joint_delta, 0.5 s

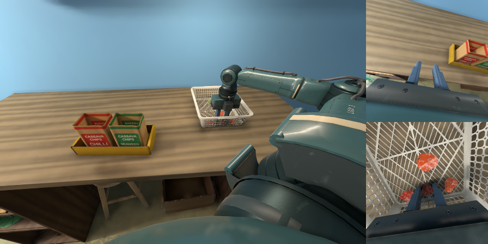R joints 108 95 -112 104 88 -87 46, 343 -513 15, 0 0 -100, -60 -80 0, 28. L joints 112 57 -106 98 -78 44 0, 582 208 177, 56 -46 -69, -63 -77 0, 30. Torso joints 313. Base. Head -41 40. Camera 93 -56 411, 57 -51 -64, -66 -75 0

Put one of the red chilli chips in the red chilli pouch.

R544457606513558364561499 B500500500 E501500
